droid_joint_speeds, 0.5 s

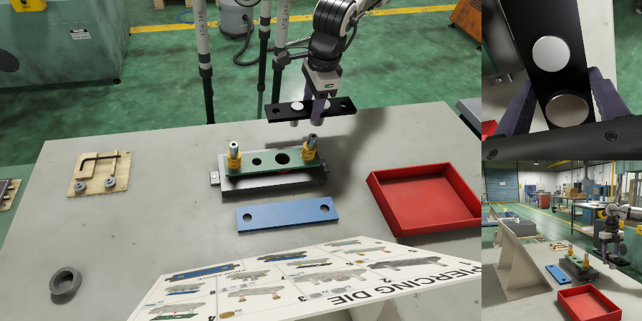R joints -72 96 81 118 81 96 43, 656 92 104, 0 0 -100, -100 1 0, 56. Torso joints 618. Base. Camera 1161 -161 568, -61 9 -78, 15 99 -1

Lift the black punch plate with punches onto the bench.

[-0.05, -0.11, 0.17, 0.07, 0.17, -0.10, 0.00, 0.58, 0.000, 0.000, 0.000, 0.000]
